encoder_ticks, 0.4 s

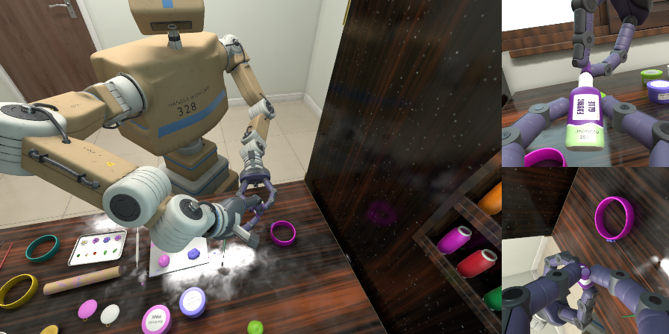R joints -52 130 41 82 -18 51 -109, 515 -272 888, 18 73 -66, -9 -66 -75, 4, tips 0 -11 146, 0 10 146. L joints 51 -7 -76 74 14 -13 124, 491 -225 857, 58 -81 3, -81 -58 -10, 24, tips 0 21 146, 0 -20 146. Torso joints 332. Camera 667 -556 1349, -38 62 -68, 85 53 1
1456,3531,2517,2978,1841,2632,810,4,0,-11,146,0,10,146,2625,1965,1179,2885,2212,1895,3457,24,0,21,146,0,-20,146,332

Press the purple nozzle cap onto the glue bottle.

1455,3531,2518,2983,1843,2627,813,0,0,2,140,0,-7,137,2623,1965,1179,2884,2213,1897,3457,9,0,8,141,0,-1,139,332
